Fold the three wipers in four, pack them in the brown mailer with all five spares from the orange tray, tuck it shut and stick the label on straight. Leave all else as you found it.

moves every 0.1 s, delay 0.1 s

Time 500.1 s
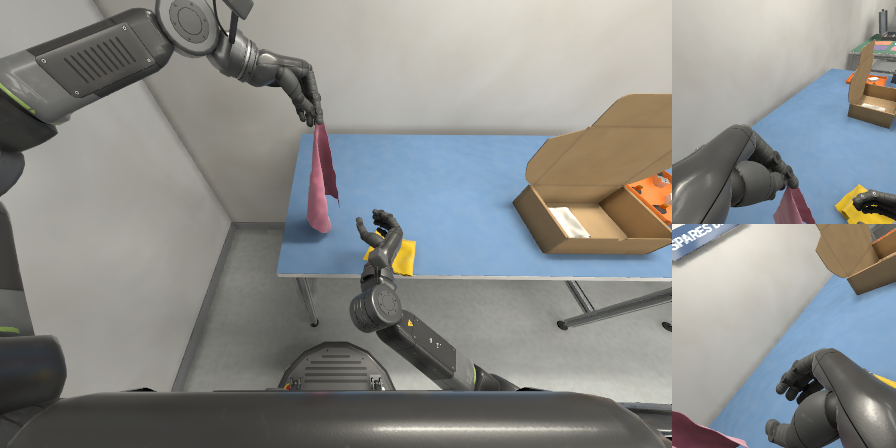C554 R521610332458520588590500543030t515524624i521569625m504570625r488570621l472571609e578632239 L491560355548585477443510418000t512445621i521456623m502447627r487453622l473451610e396537296 E500552

hold
hold
hold
hold
hold
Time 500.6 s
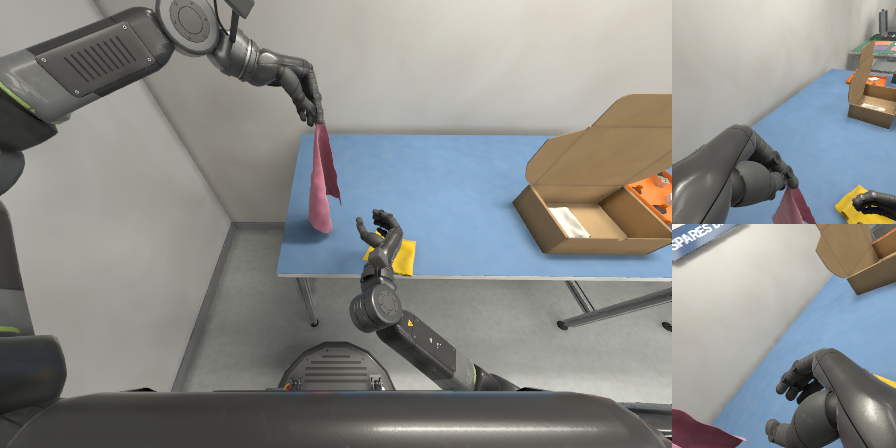C554 R521610332458520588590500543030t515524624i521569625m504570625r488570621l472571609e578632239 L491560355548585477443510418000t512445621i521456623m502447627r487453622l473451610e396537296 E500552

hold
hold
hold
hold
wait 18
R496501503500498500500t500502500r500498500l500499500
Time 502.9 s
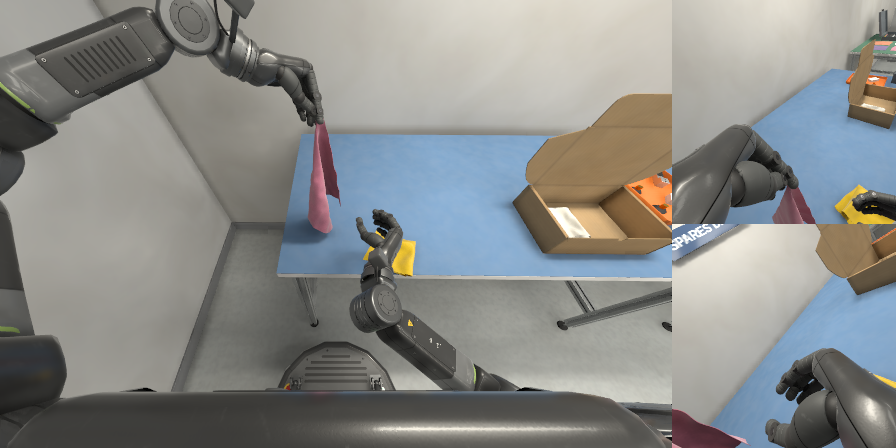C554 R521610332458520588590500543030t515524624i521569625m504570625r488570621l472571609e578632239 L491560355548585477443510418000t512445621i521456623m502447627r487453622l473451610e396537296 E500552

R492503507500495500500t500506499i500497500m500498500
R488504512500493500500t500501500i500499500
R487504514500492500500i500499500
R485505516499492501500
R484505517499493500500
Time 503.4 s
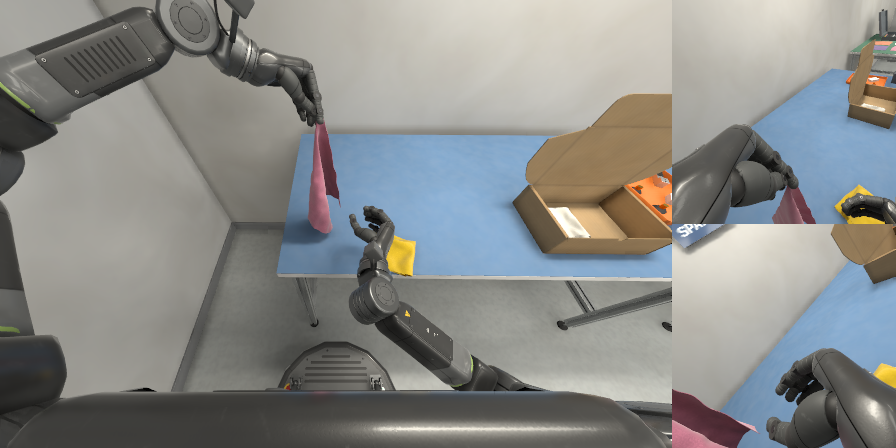C554 R515611337449520584586500552026t515526624i521568625m504568625r488568621l472571609e578631243 L491560355548585477443510418000t512445621i521456623m502447627r487453622l473451610e396537296 E500552

R483505518500496500500e492499518
R484505518
R485504518
R487503517
R489502516 L501499499
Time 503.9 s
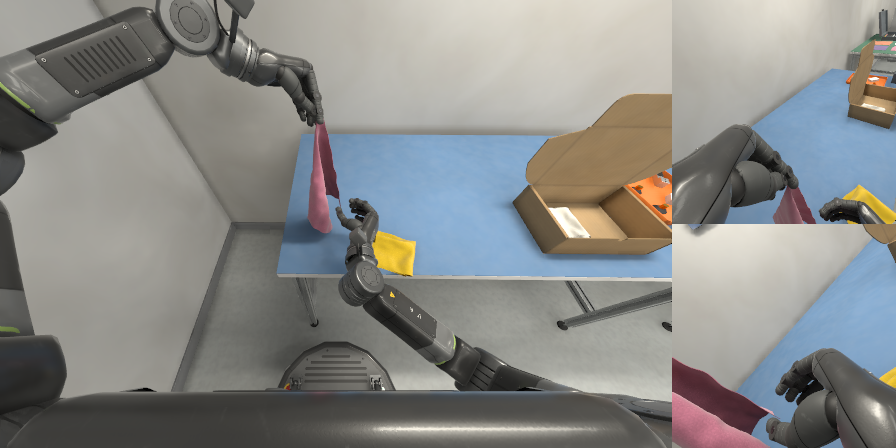C554 R507614346445520581583500556027t515526624i521568625m504568625r488568621l472571609e574631250 L491560355548585477443510418000t512445621i521456623m502447627r487453622l473451610e396537296 E500552

R492502512
R496500507
R499500502
hold
R501499499
hold
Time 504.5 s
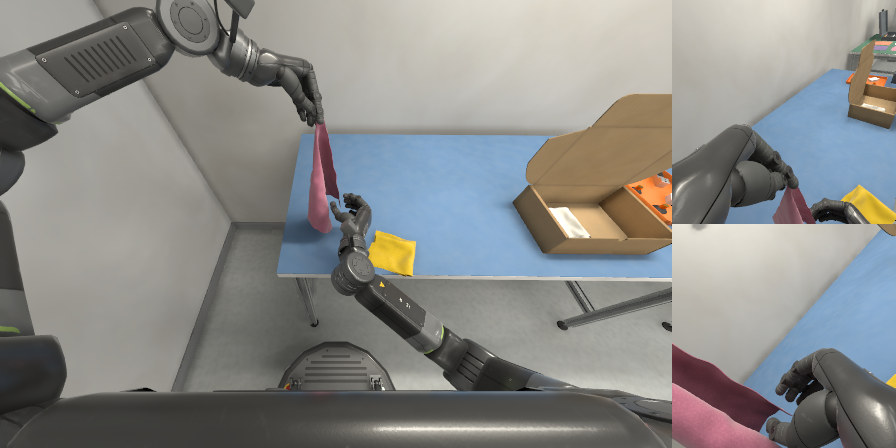C554 R504615350445520581583500556027t515526624i521568625m504568625r488568621l472571609e569631254 L492560355548585477443510418000t512445621i521456623m502447627r487453622l473451610e396537296 E500552

hold
hold
R501499498
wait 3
R500501499t500503500i500497500m500497500r500498500l501497500
R499502499t500505499m500499500r500494500l501494500
R499504499t501519495i500491498m500495499r500494500l500494500
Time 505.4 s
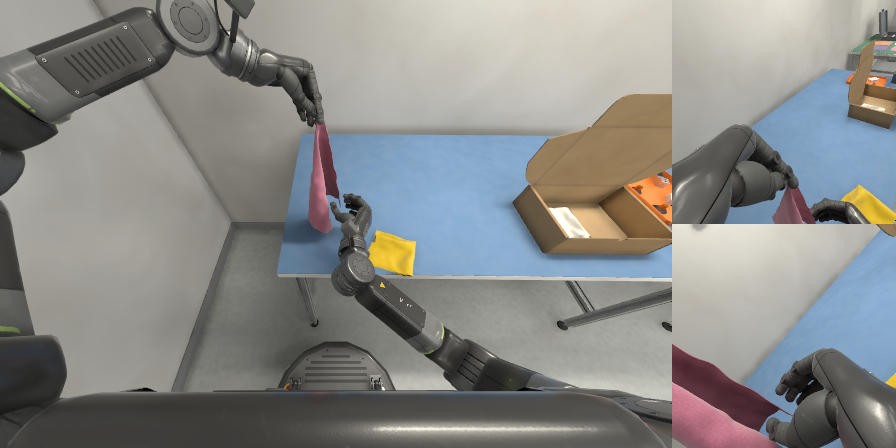C554 R504615350445520581583500556026t515526624i521568625m504568625r488568621l472570609e569631254 L492560355548585477443510418000t512445621i521456623m502447627r487453622l473451610e396537296 E500552

R499503499t500503500i500496500m500496500r500497500l500497500
R500502499t500499501i500497500m500495500r500496500l500495500
Rt499496502i500498501m500496500r500496500l500495500
Rt500501501i500496500m500495500r500496500l500495500
Ri500496500m500495500r500495500l500495500
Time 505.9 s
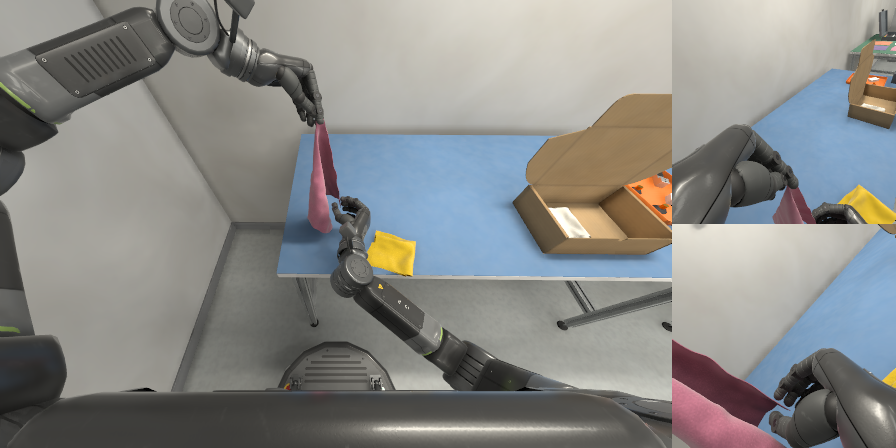C554 R504617350445520581583500556012t515533624i521560625m504561625r488560621l472561609e569631253 L492560355548585477443510418000t512445621i521456623m502447627r487453622l473451610e396537296 E500552

Rt500504500i500495500m500495500r500496500l500495500
Rt500504500i500496500m500495500r500495500l500495500
Rt500504500i500495500m500495500r500495500l500496500
Rt500504500i500495500m500495500r500495500l500496500
Rt500504500i500495500m500495500r500495500l500495500
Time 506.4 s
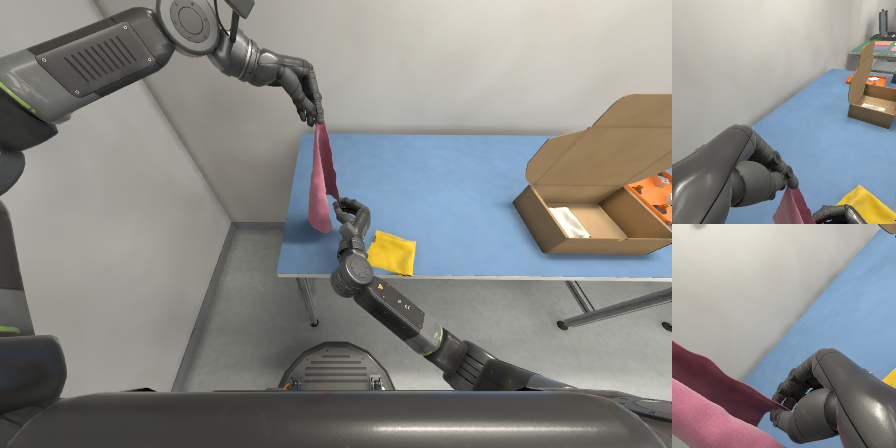C554 R504617350445520581583500556000t515538624i521554625m504553625r488553622l472554609e569631253 L492560355548585477443510418000t512445621i521456623m502447627r487453622l473451610e396537296 E500552

Rt500506500i500494499m500495500r500496500
Rt500508499i500494498r500497500l501498500
Rt501516494i499490496m501495497
Rt504532485i498482492m501491494
Rt507545474i496475487m501487492
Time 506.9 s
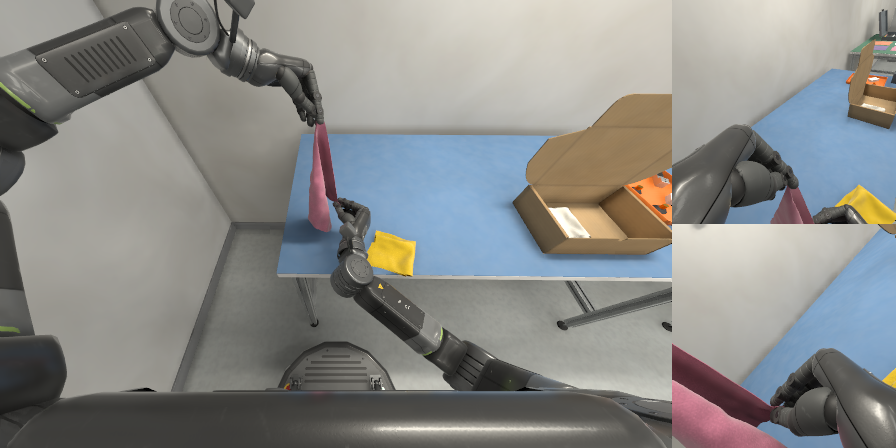C554 R504617350445520581583500556000t514538626i522551626m504549626r488547622l472549609e569631253 L492560355548585477443510418000t512445621i521456623m502447627r487453622l473451610e396537296 E500552

Rt508545473i497474486
hold
Rt507542474i496476487
hold
hold
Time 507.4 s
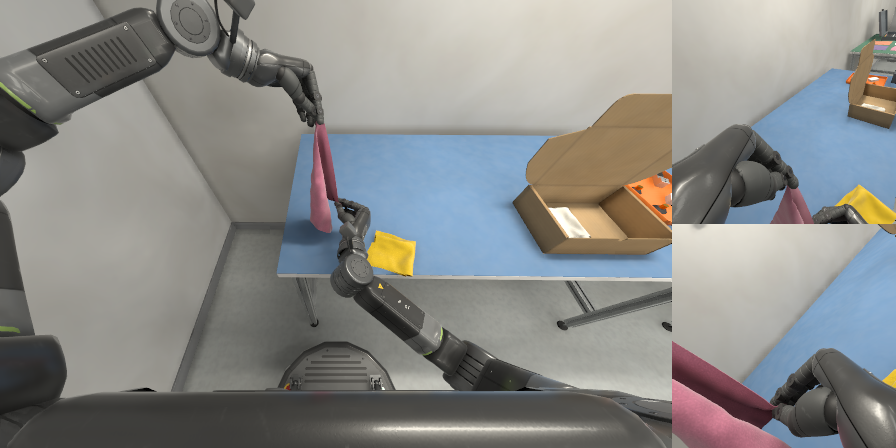C554 R504617350445520581583500556000t514542624i522548625m505549626r488547622l473549609e569631253 L492560355548585477443510418000t513445621i521456623m502448627r487453622l473451610e396537296 E500552

hold
hold
hold
hold
hold
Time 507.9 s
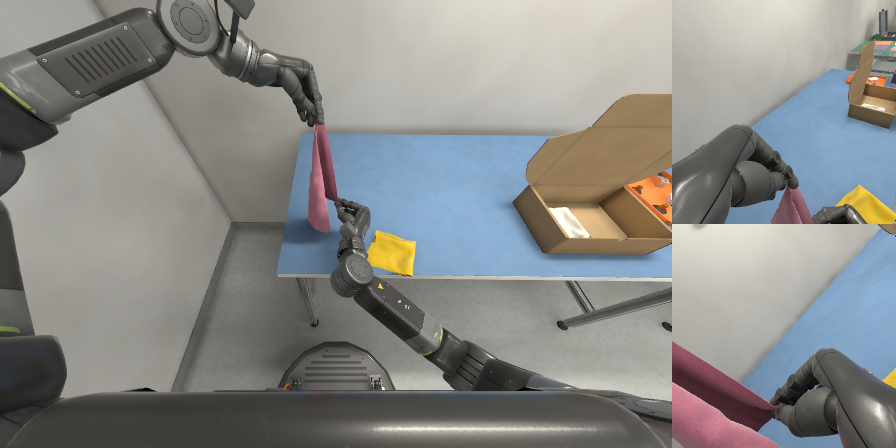C554 R504617350445520581583500556000t514542624i522548625m505549626r488547622l473549609e569631253 L492560355548585477443510418000t513445621i521456623m502448627r487453622l473451610e396537296 E500552

hold
hold
R501499499500499500500
R503495498499498498500e508498505 L497498497500499501500
R504491497498496495500 L493498495501497502500
R506487496497494492500 L490497494501496503500
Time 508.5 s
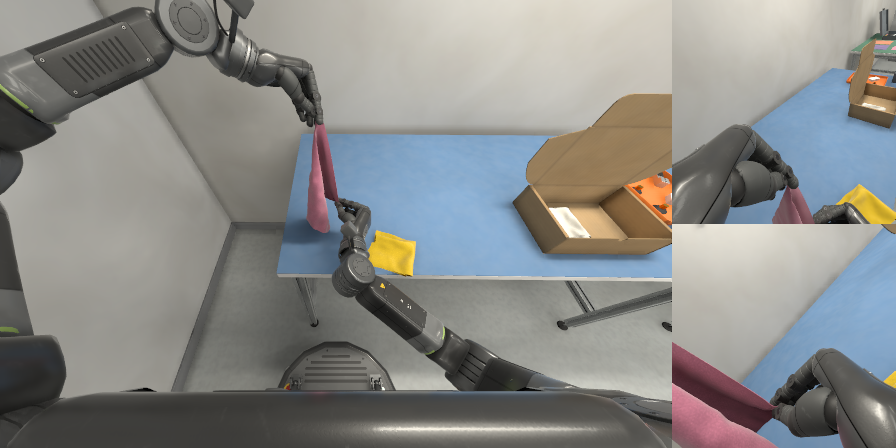C554 R504616350444521581582500557000t514542624i522548625m505549626r488547622l473549609e570631254 L491560354548585477444510418000t513445621i521456623m502448627r487453622l473451610e396537295 E500552

R506485495497493491500 L489498493501496503500
R506483495497493491500 L489498492501495503500e491489489
R506483495496493490500t507541475 L488499492501494504500
R507482495496492489500 L487498492501494504500
R508482494496492488500 L485499492501494504500
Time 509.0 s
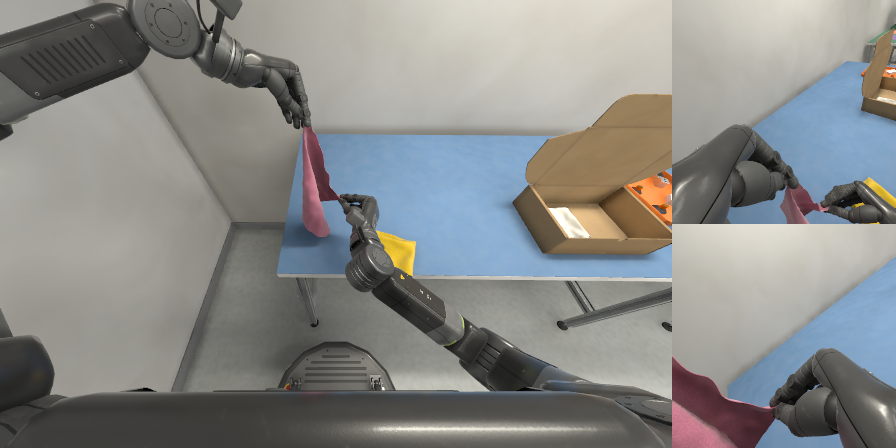C554 R506610347440535572574491567000t514543624i522549625m505549626r488547622l473549609e577628259 L485559351545588483451509413000t513445621i521456623m502448627r487453622l473451610e391533290 E500552

R507480494495491488500 L485499491501494504500
R506480494495490487500e518484523 L485499490501493505500
R506480494495490487500e518482525 L485499489501493505500
R506480494495490487500 L486499490502493505500
R505479493494490486500 L486499490502493505500
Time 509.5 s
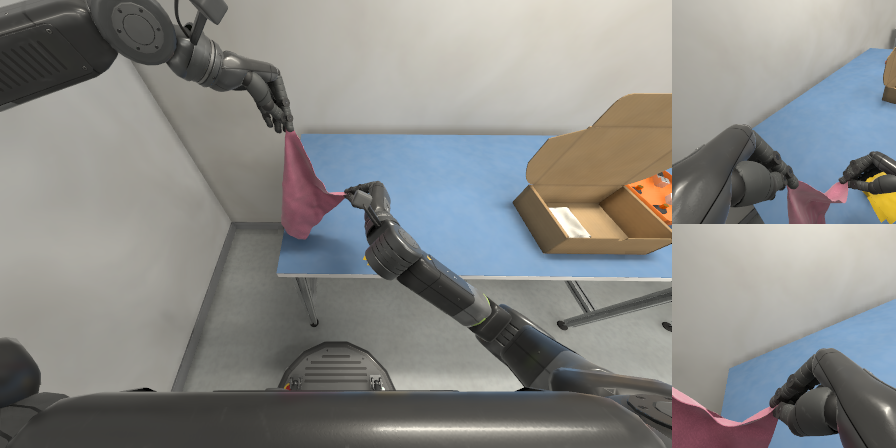C554 R509601344439554559560482578000t514544624i522549625m505549626r488547622l473549609e586621268 L477559347540591490461507408000t513445621i521456623m502448627r487453622l473451610e386530284 E500552

R504480493494489486500 L485501489501493505500
R504480493494489486500 L485502489501493505500
R503480494494489486500m500486492 L486505489501492505500
R503480494495489485500 L487506489502492505500
R502482493495489485500 L487508490502493505500
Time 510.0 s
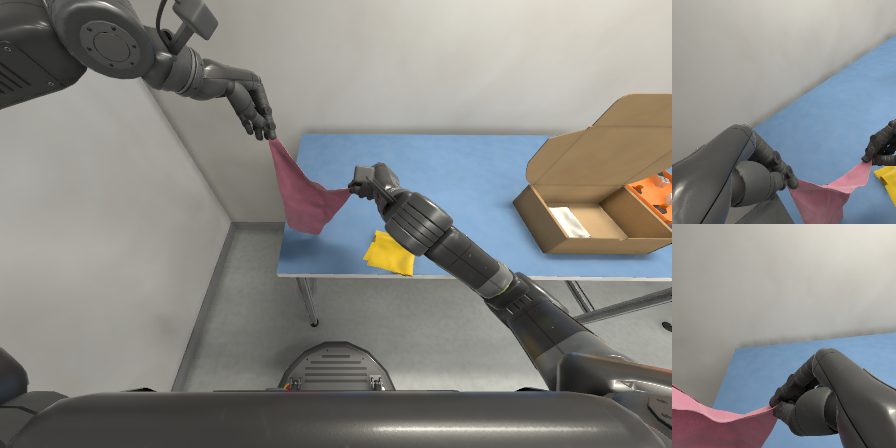C554 R511592341445573542539478589000t514544624i522549625m504549626r488547622l473549609e590611281 L469561343533594497472507404000t513445621i521456623m502448627r487453622l473451610e382528277 E500552

R502482493495490486500e502473525 L488508490501493505500
R501482493494490487500 L489509490501493505500
R501483494494490487500 L491509490501493505500
R499484494495490487500 L492509490502493504500
R498484494495491487500 L492509490501493504500e497499494
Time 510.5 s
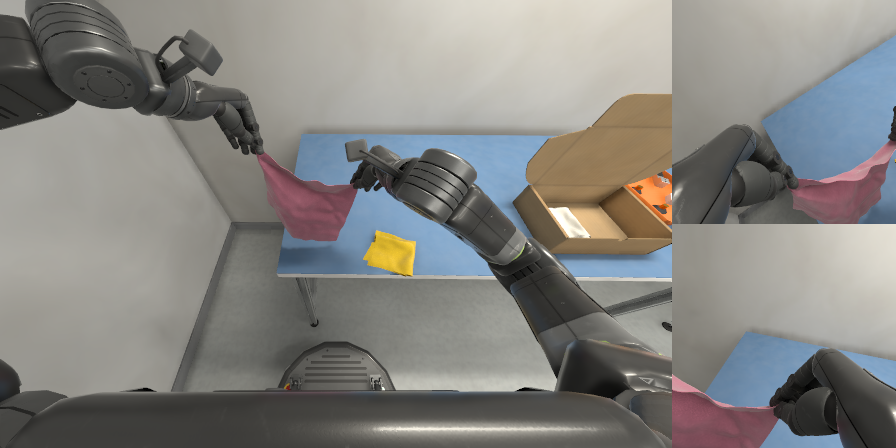C554 R512585337459587526518480596000t513545624i522549625m503550626r488547622l473549609e590598293 L463566338526597503484507402000t513444621i521456623m502448627r487453622l473451610e379529273 E500552

R498485494495491488500e496471520 L492510491501494504500e498498495
R498486494496491489500e501466518 L493510492501494504500
R499488495496492489500e504463516 L495510492501494504500
R498489495496493490500e503465514 L496509492501495504500
R498489496496493491500e502466512 L497508493501495504500
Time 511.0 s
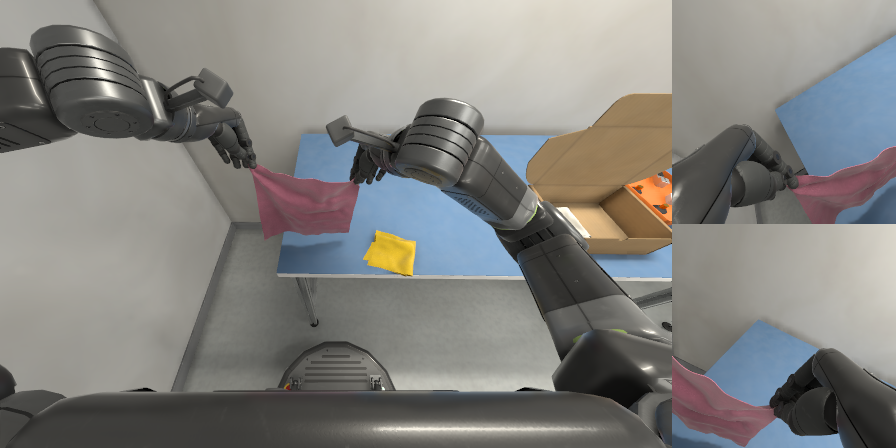C554 R511579334473595515501485599000t514545624i522549625m503550626r488547622l473549609e589584302 L459571335520598507493508401000t513444621i521456623m502448627r487453622l473451610e377528270 E500552

R498490496497494492500e501471509 L497508494501496503500
R498492496497495493500e499478507 L498508494501496502500
R499494497e498487504 L499504496
hold
hold
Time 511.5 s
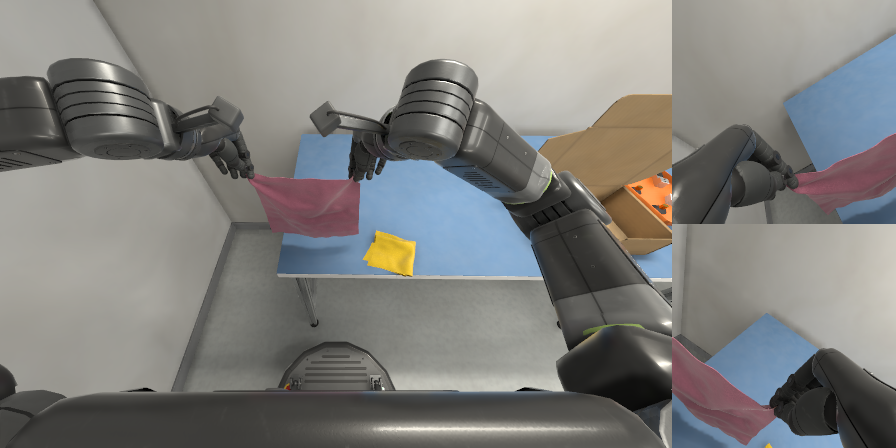C554 R510575332484598508491491599000t513545623i522549625m503550626r488547622l473549609e589571306 L457575332515598510500510400000t513443621i521456623m503448627r487453622l473451610e377529271 E500552

hold
hold
hold
hold
hold
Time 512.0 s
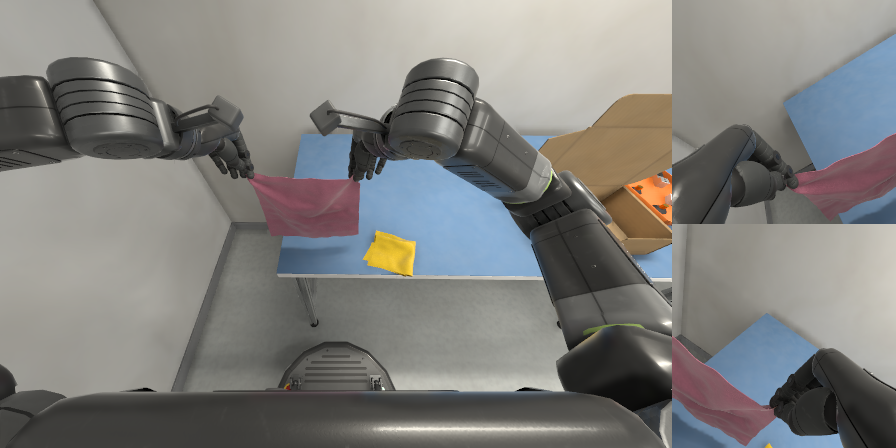C554 R510575332484598508491490599000t513545623i522549625m503550626r488547622l473549609e588571306 L457575332515598510500510400000t513443621i521456623m503448627r487453622l473451610e377529271 E500552

hold
B498500500
B489500500
R501499498 B473501500
B459502500
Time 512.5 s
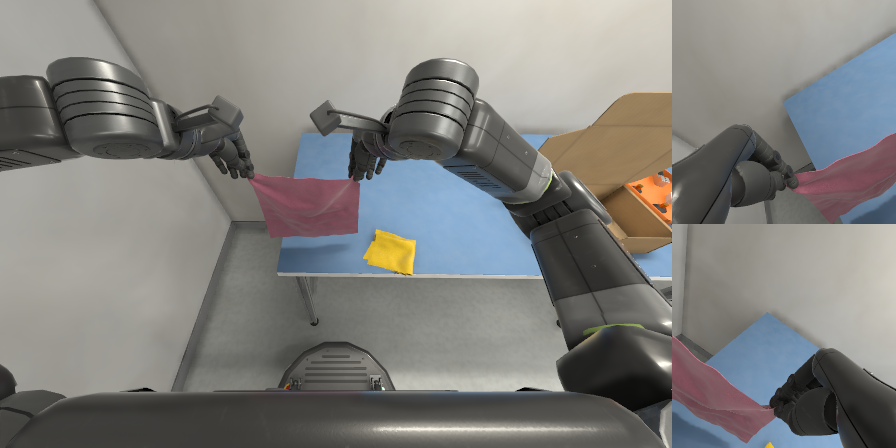C554 R510576332484598508491491599000t513545623i522549625m503550626r488547622l473549609e588571305 L457575332515598509500509400000t513443620i521456623m503448627r487453622l473451610e377529269 E500552

B450502500
B449502500
B457502500
B471501500
hold
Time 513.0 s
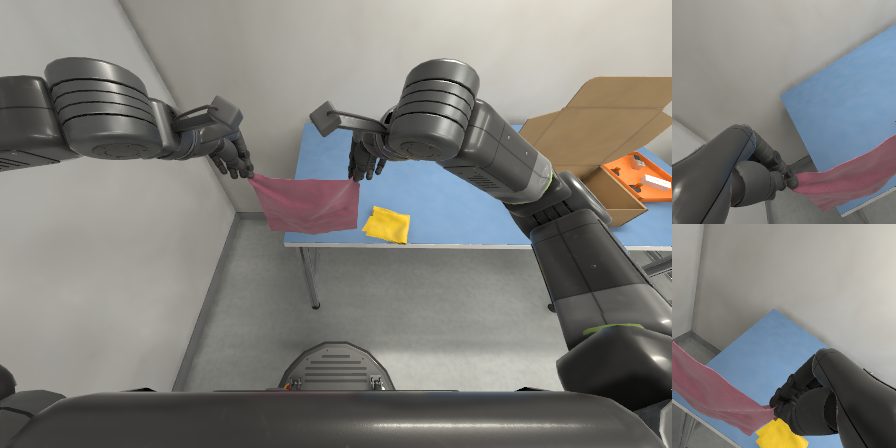C554 R510575333484598509491490599000t513545623i522549625m503550626r488547622l473549609e588571309 L457574333515598510499511401000t513443620i521456623m503448627r487453622l473451610e377529273 E500552

hold
hold
hold
hold
L500497494
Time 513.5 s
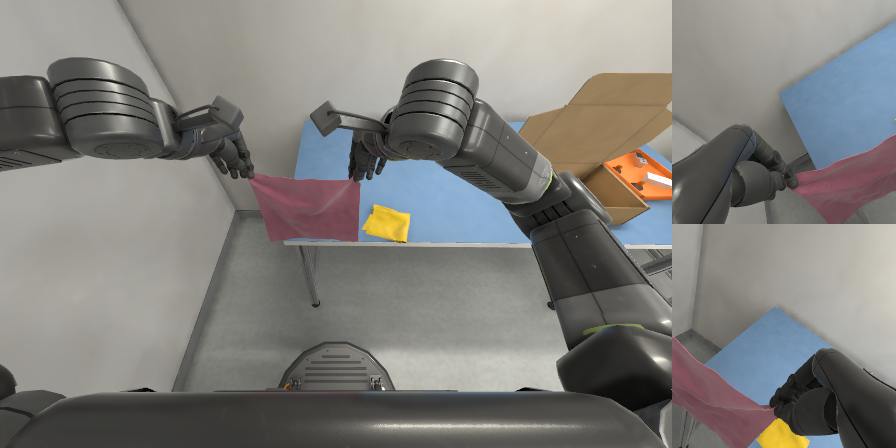C554 R510576332484598508491491599000t513545623i522549625m503550626r488547622l473549609e588571305 L457575332515598509500509400000t513443620i521456623m503448627r487453622l473451610e377529269 E500552

hold
hold
hold
hold
hold
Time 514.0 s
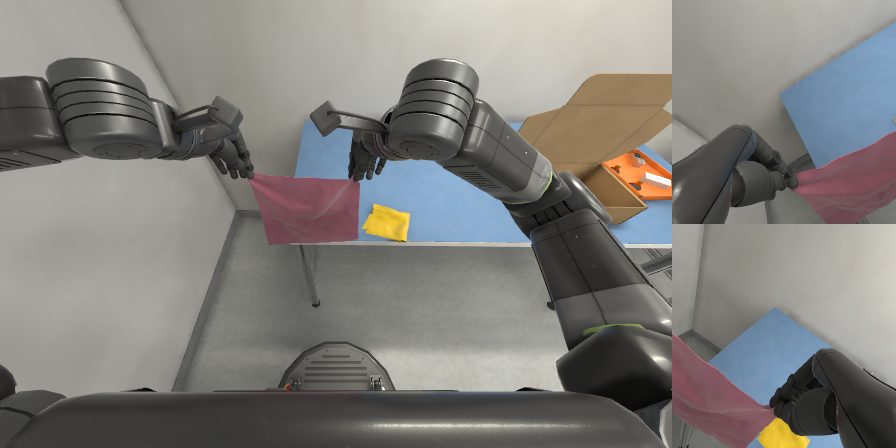C554 R510575332484598508491490599000t513545623i522549625m503550626r488547622l473549609e588571306 L457575332515598510500510400000t513443620i521456623m503448627r487453622l473451610e377529270 E500552

hold
hold
hold
hold
hold
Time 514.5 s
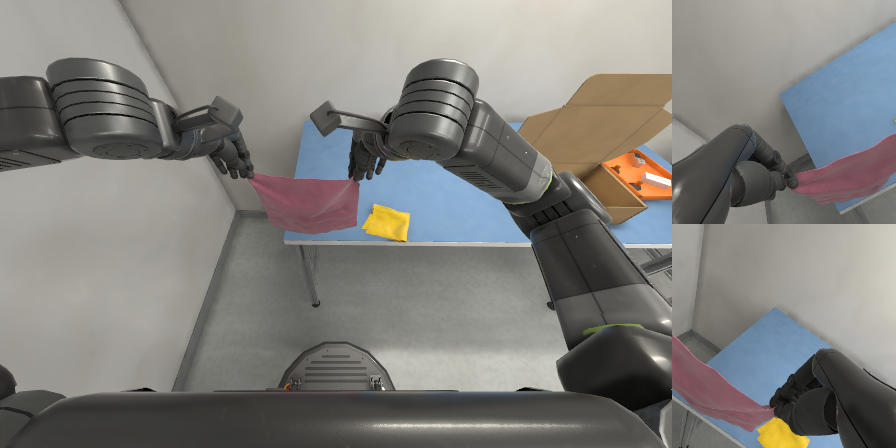C554 R510575332484598508491490599000t513545623i522549625m503550626r488547622l473549609e588571306 L457575332515598510500510400000t513443620i521456623m503448627r487453622l473451610e377529270 E500552

hold
R501504498e504500498 L500503498
R501510497e508500497 L500508498
R502517497e511499495 L500512498
R502519498e510504495 L499515498
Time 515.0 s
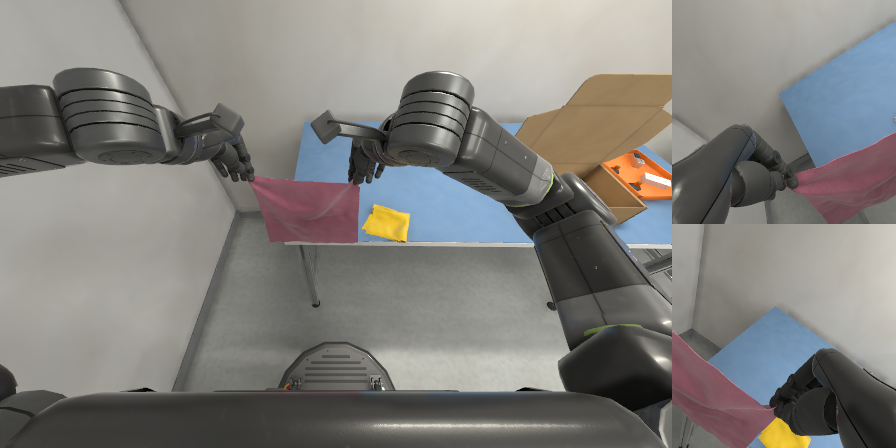C554 R510578332484598508491490599000t513545623i522549625m503550626r488547622l473549609e590571306 L457577332515598510500510400000t513443620i521456623m503448627r487453622l473451610e377529270 E500552

R502521499e508509494 L499516498
R502523498 L499519498
R502523499 L500519499
R502523499 L500519500
R502522501 L500519501
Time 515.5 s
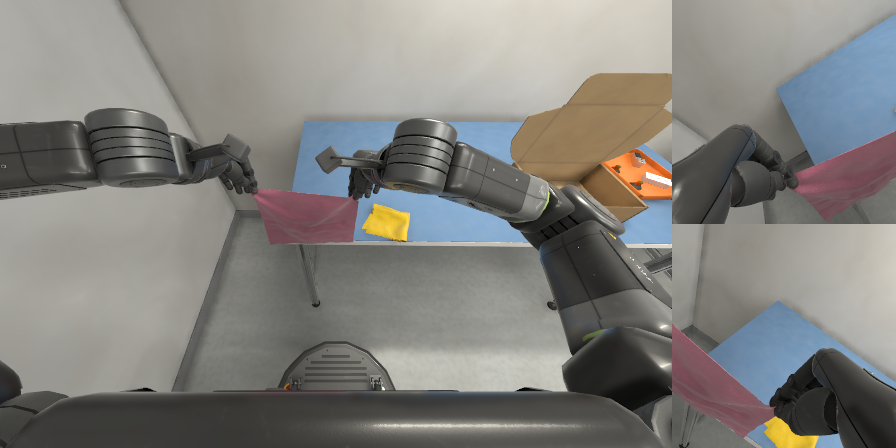C554 R511589332484598508491490599000t513545623i522549625m503550626r488547622l473549609e594575303 L456586332515598510500510400000t513443620i521456623m503448627r487453622l473451610e376533271 E500552

R502520502 L500518502
R501517503 L500515502
R501514502 L500512502
R501508501 L500507501
R502503500
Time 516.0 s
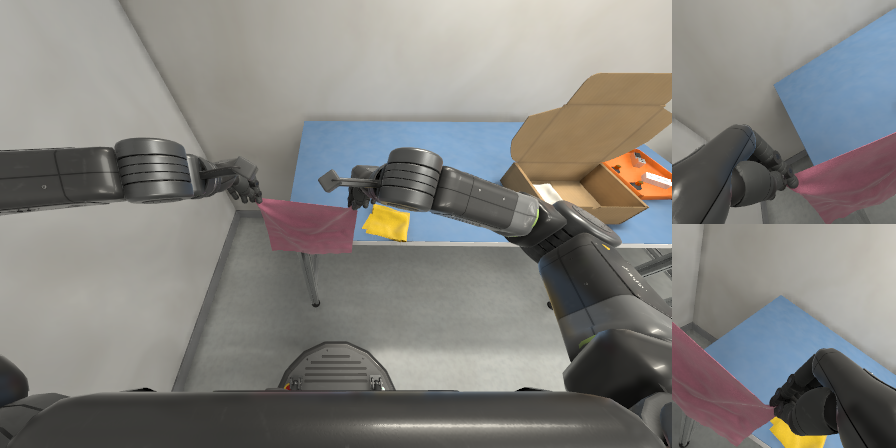C554 R511598333484598508491491599000t513545623i522549625m503550626r488547622l473549609e596581300 L456594333515598510500510400000t513443620i521455624m503448627r487453622l473451610e376537273 E500552

hold
hold
hold
hold
hold
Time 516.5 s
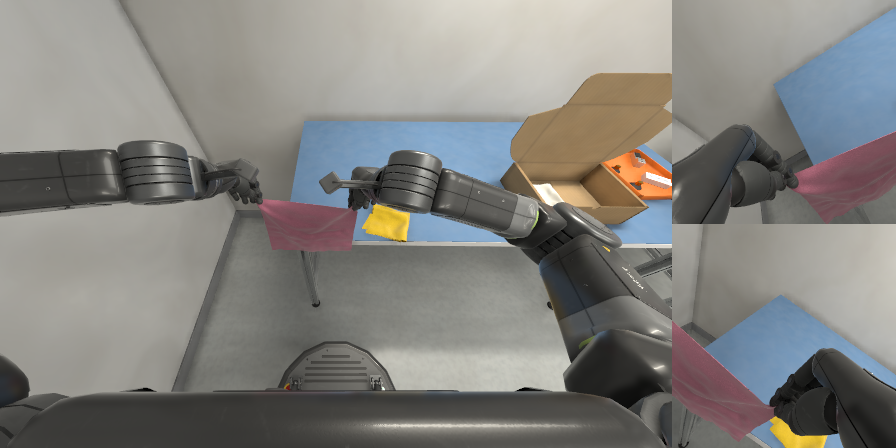C554 R511599333484598508491490599000t513545623i522549625m503550626r488547622l473549609e596581299 L456595333515598510500510400000t513443620i521455624m503448627r487453622l473451610e376538273 E500552

hold
hold
hold
hold
R502501505501499499500 L503500505
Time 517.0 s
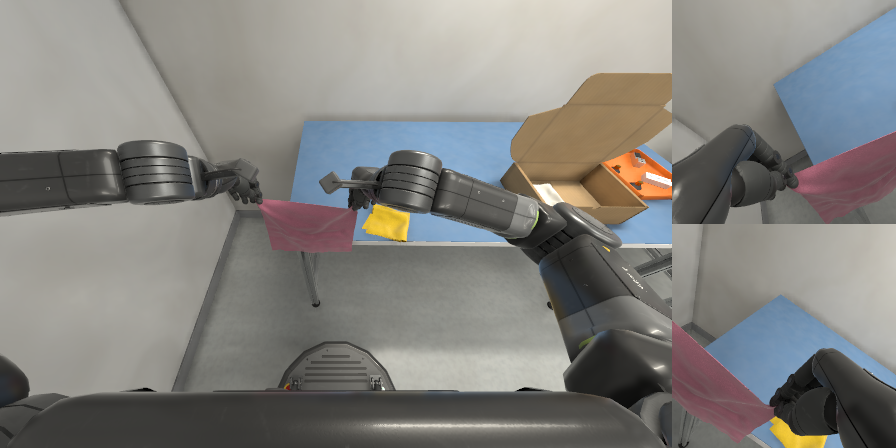C554 R511599333484598508491490599000t513545623i522549625m503550626r488547622l473549609e596581299 L456595333515598510500510400000t513443620i521455624m503448627r487453622l473451610e376538273 E500552

R503502511 L505501511e508496510
R504504515 L506502516e509495512
R503504517 L505502518
R502505519 L503503520
R501505522 L502503522501500500500
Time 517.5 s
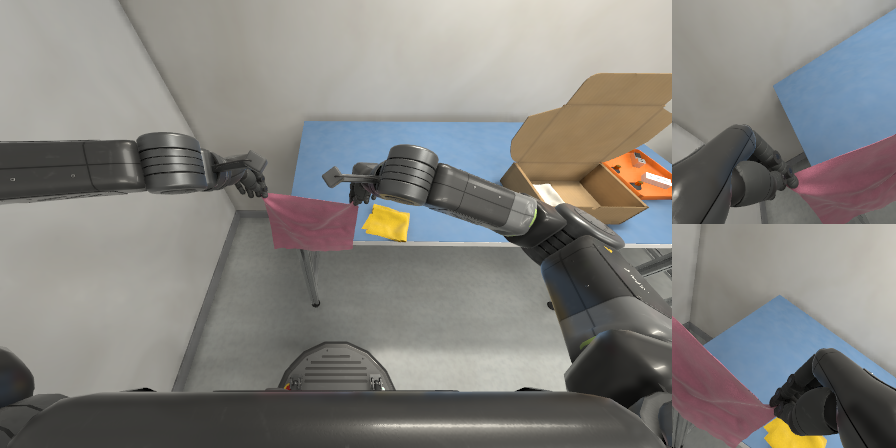C554 R512601338485598508490490599000t513545623i522549625m503550626r488547622l473549609e597581299 L458596339515598509500510400000t513443620i521455624m503448627r487453622l473451610e379536277 E500552

R501505523 L501505524
R500505524 L501506525
R501507524e498498502 L501508525
R501509524 L501509525
R501512522 L501512524e511501513
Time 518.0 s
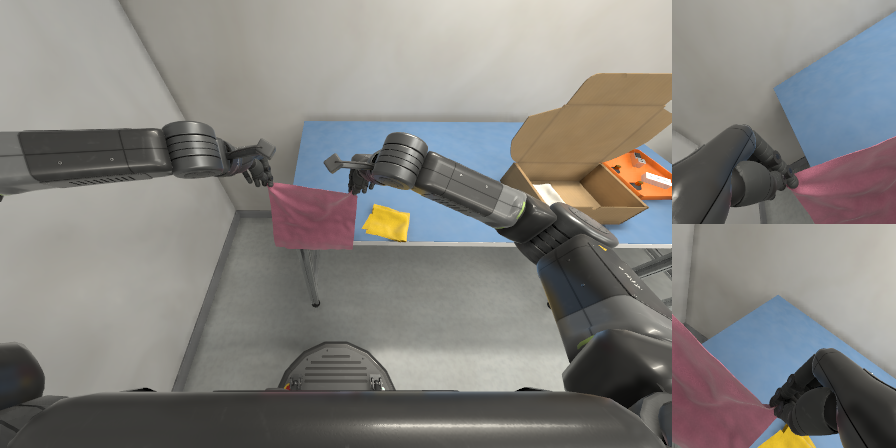C554 R512604352485599508490490599000t513545623i522549625m503550626r488547622l473549609e595582299 L458600352515598510500510401000t513443620i521455624m503448627r487453622l473451610e383538283 E500552

R501514521 L500514524e511503513
R501517521 L501516523
R501518520 L500519521
R501519518 L501519519
R501518516 L500519518
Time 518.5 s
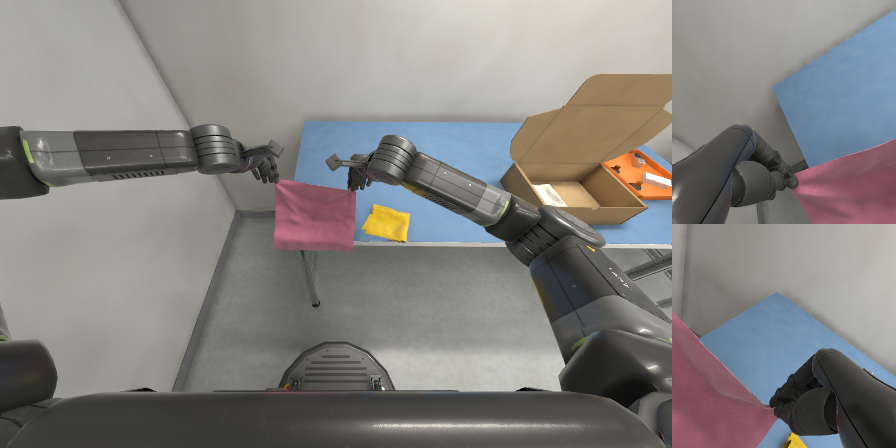C554 R512613362485599508490490599000t513545623i522549625m503550626r488547622l473549609e593583300 L458608364515598510500510400000t513443620i521455624m503448627r487453622l473451610e388541289 E500552

R500517514 L501518516
R500517512 L501518515
R501516511 L501517513
R501516510 L500516511
R501514508 L500514509e508506507
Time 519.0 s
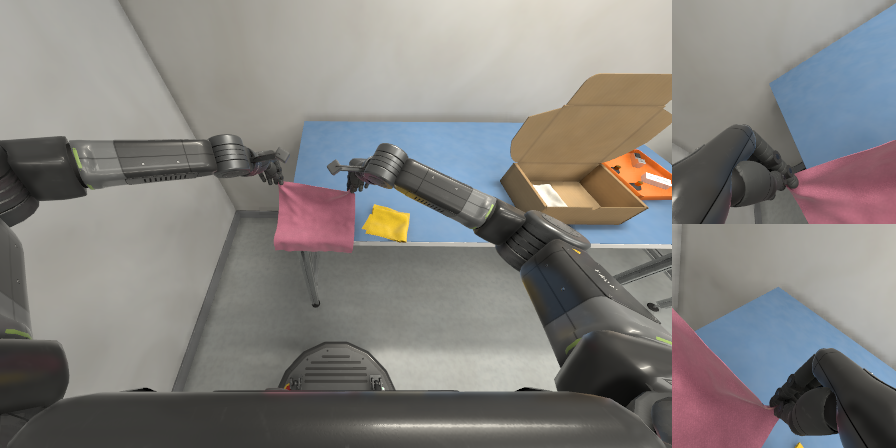C554 R512622369485598508490490599000t513545623i522549625m503550626r488547622l473549609e590587299 L458618372515598510499510401000t513443620i521455624m503448627r487453622l473451610e393546294 E500552

R501511505 L500512506
R501506503 L501507503
hold
hold
hold
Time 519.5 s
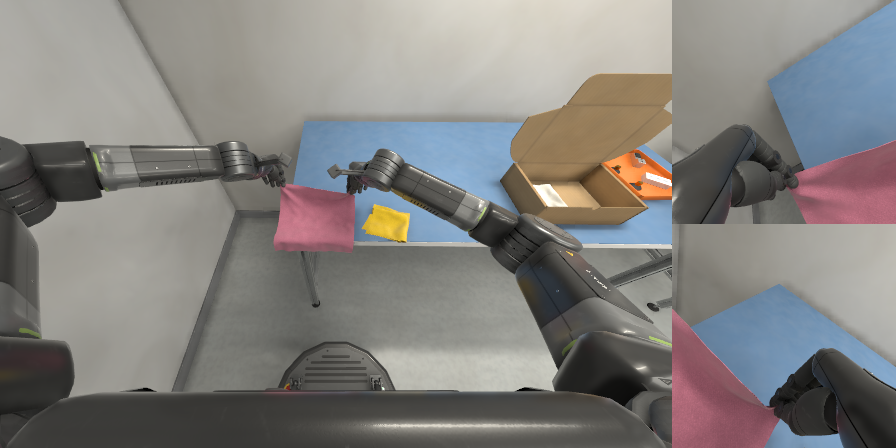C554 R512626372485598509490490599000t513545623i522549625m503550626r488547622l473549609e588589299 L458622375515598510500510401000t513443620i521455624m503448627r487453622l473451610e395549296 E500552

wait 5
R501499501 L500499501
R501499502 L500499503
R500498504500500501500 L500499505
R500498505 L500498506
R500498506 L500498506
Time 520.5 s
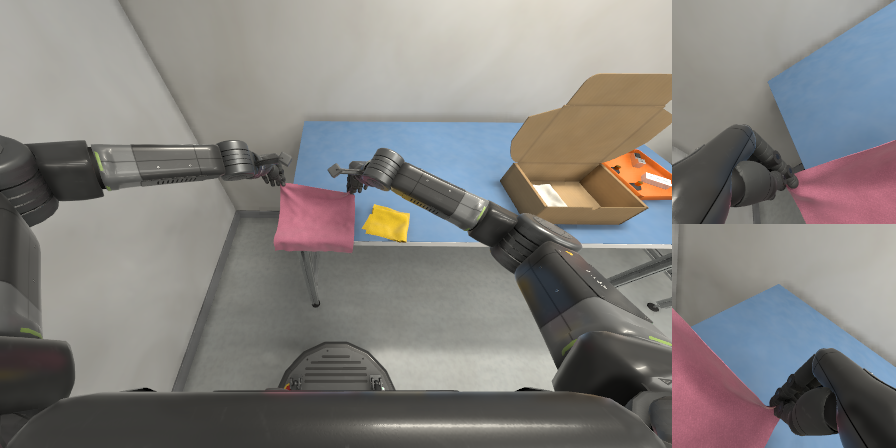C554 R512626373484598509490490599000t513545623i522549625m503550626r488547622l473549609e588589299 L458622376515598510499510401000t513443620i521455624m503448627r487453622l473451610e396549297 E500552

R501498507 L501498506
R501498507 L501499506500500501500
R501498506 L501499507
R500499505 L500499506
R501499504 L500499504
